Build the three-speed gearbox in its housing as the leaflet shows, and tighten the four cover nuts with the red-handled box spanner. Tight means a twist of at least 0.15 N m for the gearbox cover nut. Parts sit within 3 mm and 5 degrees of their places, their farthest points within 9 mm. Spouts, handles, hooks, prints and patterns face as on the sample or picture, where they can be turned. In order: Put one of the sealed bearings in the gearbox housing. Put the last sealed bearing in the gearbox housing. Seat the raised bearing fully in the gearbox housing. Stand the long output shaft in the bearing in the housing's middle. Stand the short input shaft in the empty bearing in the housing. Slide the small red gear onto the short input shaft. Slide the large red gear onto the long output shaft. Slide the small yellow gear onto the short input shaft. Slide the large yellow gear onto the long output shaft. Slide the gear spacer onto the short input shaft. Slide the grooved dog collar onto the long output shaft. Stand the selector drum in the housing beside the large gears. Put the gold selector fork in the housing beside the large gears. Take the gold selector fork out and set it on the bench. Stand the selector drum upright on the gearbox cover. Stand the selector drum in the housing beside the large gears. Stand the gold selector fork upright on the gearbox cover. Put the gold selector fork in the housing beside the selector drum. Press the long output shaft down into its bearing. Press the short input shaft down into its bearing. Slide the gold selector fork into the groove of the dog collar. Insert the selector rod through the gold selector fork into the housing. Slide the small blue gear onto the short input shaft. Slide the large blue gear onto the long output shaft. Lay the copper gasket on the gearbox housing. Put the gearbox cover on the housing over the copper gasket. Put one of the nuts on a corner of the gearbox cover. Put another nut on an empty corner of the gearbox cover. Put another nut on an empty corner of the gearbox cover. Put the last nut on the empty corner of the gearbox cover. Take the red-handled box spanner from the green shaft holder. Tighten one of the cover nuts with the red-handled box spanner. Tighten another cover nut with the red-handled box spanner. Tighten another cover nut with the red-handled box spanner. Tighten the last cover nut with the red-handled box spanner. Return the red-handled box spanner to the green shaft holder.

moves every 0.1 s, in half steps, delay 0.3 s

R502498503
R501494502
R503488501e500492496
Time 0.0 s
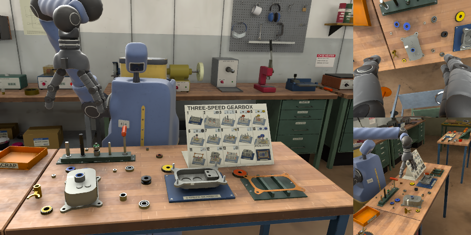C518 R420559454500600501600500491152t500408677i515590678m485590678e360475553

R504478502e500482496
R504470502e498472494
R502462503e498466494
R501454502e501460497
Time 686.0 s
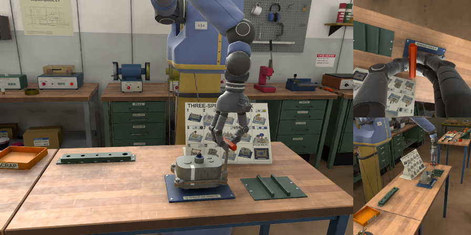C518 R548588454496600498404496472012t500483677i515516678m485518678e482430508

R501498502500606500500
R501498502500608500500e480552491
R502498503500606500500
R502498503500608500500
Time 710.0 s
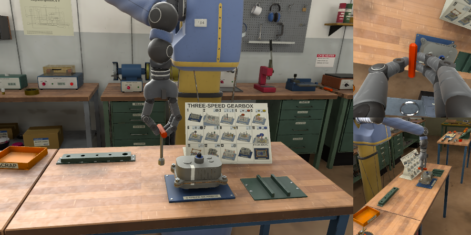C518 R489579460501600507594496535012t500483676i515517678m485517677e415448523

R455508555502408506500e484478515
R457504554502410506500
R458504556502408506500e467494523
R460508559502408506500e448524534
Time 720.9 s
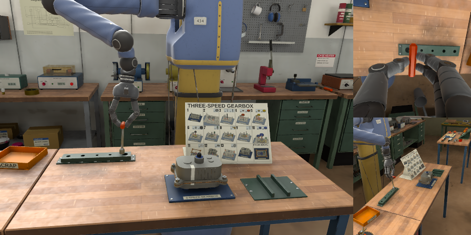C518 R445596522493597478401490488012t500483676i515518677m485518678e361467579

hold
hold
hold
hold
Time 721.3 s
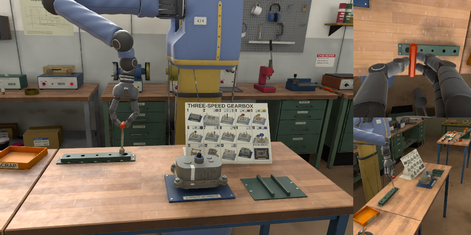C518 R445596522493597478401490488012t500483676i515518677m485518678e360467579

R502494503
R502488503
R504484502
R507490500
R511500498
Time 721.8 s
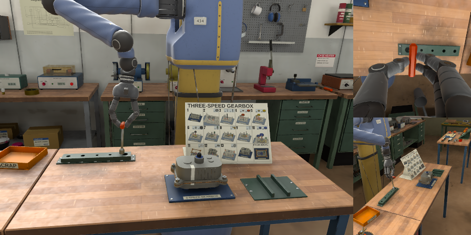C518 R445596522493597478401490488012t500483676i515518677m485518678e360467580

R511504495
R511504495
R509504499
R505504504
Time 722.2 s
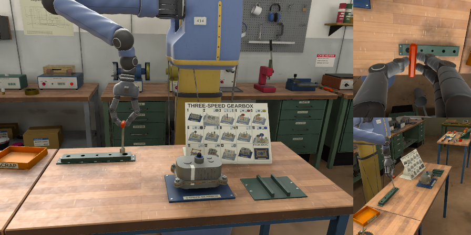C518 R446595521493597478401490488012t500483676i515518677m485518678e361467579

R502504506
R501506509
R501496502
R502494499
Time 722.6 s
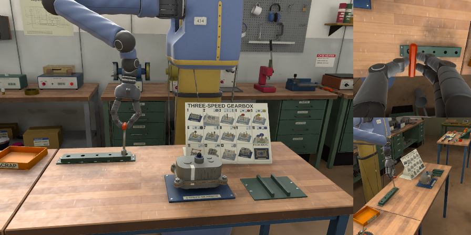C518 R447597521493597478401490488012t500483676i515518677m485518678e362467576

hold
hold
hold
hold
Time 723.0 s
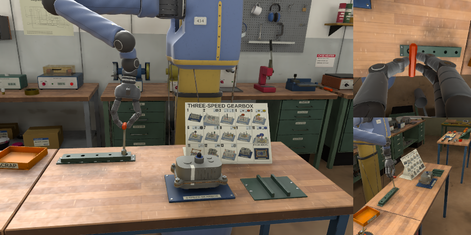C518 R447597521493597478401490488012t500483676i515518677m485518678e362468577

hold
R502492503
R501486502
R502486503
R502496506
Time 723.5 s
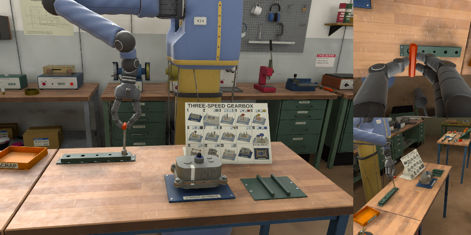C518 R447597521493597478401490488012t500483676i515518677m485518678e362468577

R499502510
R499506510
R503506508
R503506508
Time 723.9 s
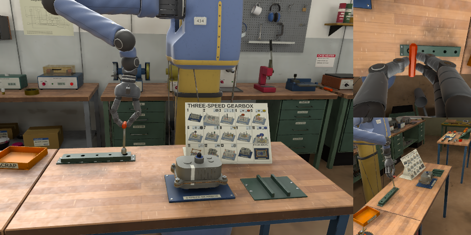C518 R447596521493597478401490488012t500483676i515518677m485518678e362467577

R501496502t500524489i500480492m500479491
hold
hold
hold
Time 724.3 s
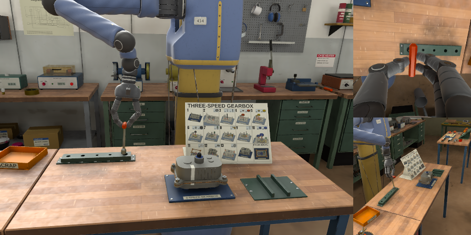C518 R447597523492597478401490488012t500483676i515518677m485518678e361468578

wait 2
R504494502
R503488501
R502486499
R499492498
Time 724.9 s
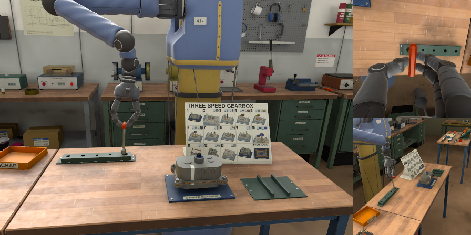C518 R446597522493597478401490488012t500483676i515518677m485518678e361468578

R500498496
R498502494
R497504492
R498504497
